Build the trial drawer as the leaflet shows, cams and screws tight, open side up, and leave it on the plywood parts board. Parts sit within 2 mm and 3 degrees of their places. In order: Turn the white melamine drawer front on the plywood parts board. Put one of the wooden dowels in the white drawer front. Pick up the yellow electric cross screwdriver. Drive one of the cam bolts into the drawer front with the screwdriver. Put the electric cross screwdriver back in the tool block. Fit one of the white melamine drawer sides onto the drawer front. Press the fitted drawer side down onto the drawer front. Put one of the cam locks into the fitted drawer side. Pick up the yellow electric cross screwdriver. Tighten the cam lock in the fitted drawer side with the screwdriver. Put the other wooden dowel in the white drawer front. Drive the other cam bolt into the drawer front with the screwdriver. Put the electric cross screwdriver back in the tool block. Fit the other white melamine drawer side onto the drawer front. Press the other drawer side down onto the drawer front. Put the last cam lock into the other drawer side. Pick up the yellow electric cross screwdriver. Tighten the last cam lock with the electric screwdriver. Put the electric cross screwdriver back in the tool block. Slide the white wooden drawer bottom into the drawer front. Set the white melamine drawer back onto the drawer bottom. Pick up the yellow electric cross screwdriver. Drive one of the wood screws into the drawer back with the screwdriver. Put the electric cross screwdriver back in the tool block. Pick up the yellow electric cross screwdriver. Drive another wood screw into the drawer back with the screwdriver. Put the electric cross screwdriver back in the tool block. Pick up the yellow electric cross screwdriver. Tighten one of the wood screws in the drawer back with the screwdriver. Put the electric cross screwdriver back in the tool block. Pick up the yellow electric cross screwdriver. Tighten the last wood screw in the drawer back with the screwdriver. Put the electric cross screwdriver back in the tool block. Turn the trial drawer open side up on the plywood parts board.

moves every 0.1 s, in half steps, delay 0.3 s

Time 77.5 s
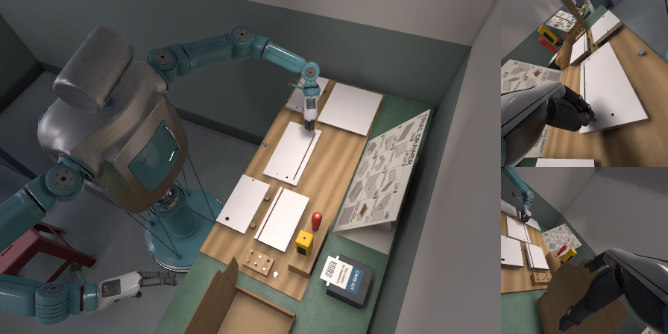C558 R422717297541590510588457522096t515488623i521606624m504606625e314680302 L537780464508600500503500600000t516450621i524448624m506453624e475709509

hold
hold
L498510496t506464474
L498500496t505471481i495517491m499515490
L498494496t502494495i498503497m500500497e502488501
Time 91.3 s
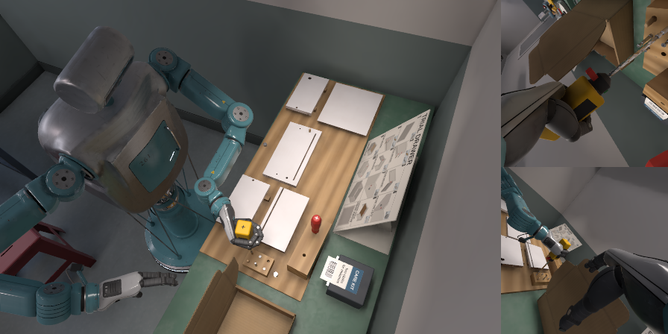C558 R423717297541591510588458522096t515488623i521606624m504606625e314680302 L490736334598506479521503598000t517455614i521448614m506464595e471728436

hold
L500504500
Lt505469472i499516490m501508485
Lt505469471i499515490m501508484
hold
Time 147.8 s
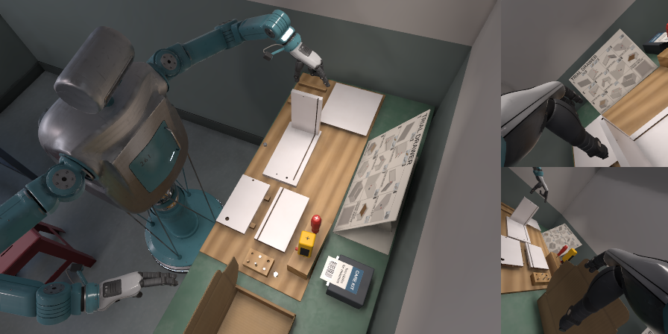C558 R423717297541591510588458522096t515488623i521606624m504606625e314680302 L536717463512599494412514545068t515509624i515396624m506456575e465708522

hold
L495506497503500500500t500493501i500502501
L469540488516498494500t500488501i500507501
L441578480529498491500t500487501i500512501
L425596474535498488500t500489501i500512501
L423598474535498488500i500512500
L425600474534498490500i500512500
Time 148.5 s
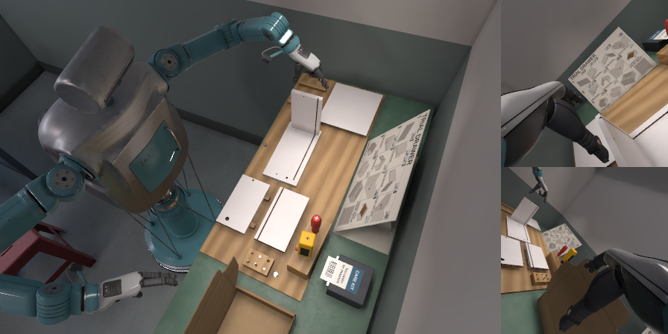C558 R423717297541591510588458522096t515488623i521606624m504606625e314680302 L534720462514599499412513545066t515508624i515398625m506456575e464708524

L425600474536498491500t500499498i500511500
L425598474537498490500t500494499i500512500
L425598474535498488500t500491500i500512500
L425598474535496488500t500490500i500511500
L425596474535496488500t500490500i500506500
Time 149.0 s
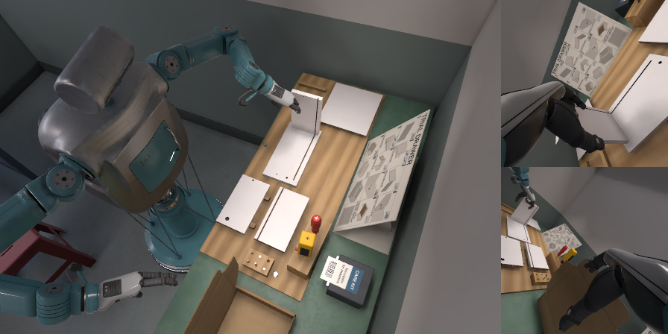C558 R423717297541591510588458522096t515488623i521606624m504606625e314680302 L514746457523592531412507546044t515496625i515417625m506456575e462717523

L435586478531498490500t500491500i500504500
L448570483527498493500t500490500
L471540489t500497499i500507499m500500499
L489514495506500499500t501482496i502521494m500500497
Lt500497500i499500500m501500500
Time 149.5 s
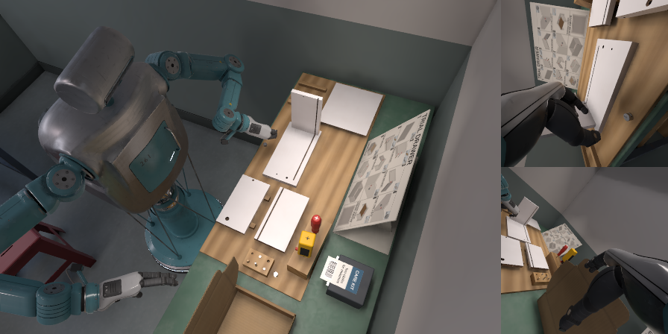C558 R423717297541591510588458522096t515488623i521606624m504606625e314680302 L495771451531575558411502546025t515483625i515430626m506456575e460740507

Lt501488498i501507498m500500499
Lt500505502i499488503m500500502
Lt500504501
L502512501
L502532501
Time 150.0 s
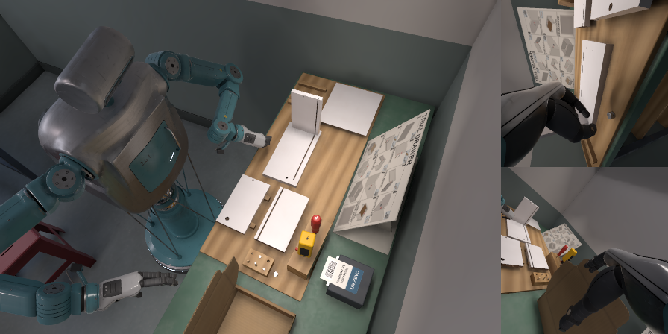C558 R423717297541591510588458522096t515488623i521606624m504606625e314680302 L491776450532570563411500545008t515471624i516439624m507456573e458744503

L500544503
L500540500
L500532500e497500500
L500524500
L500516500
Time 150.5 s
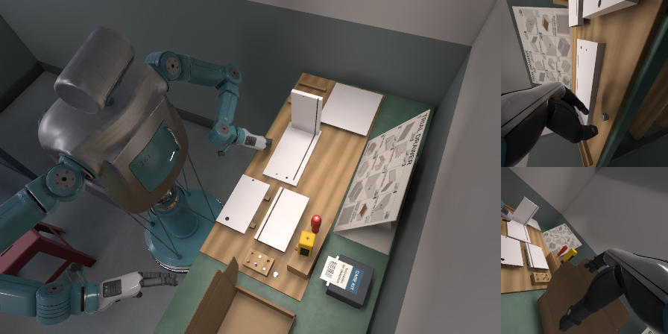C558 R423717297541591510588458522096t515488623i521606624m504606625e314681302 L491781450532570563411500545015t515475625i516432626m506456575e457745503

hold
hold
hold
Lt500494500i500506500
hold
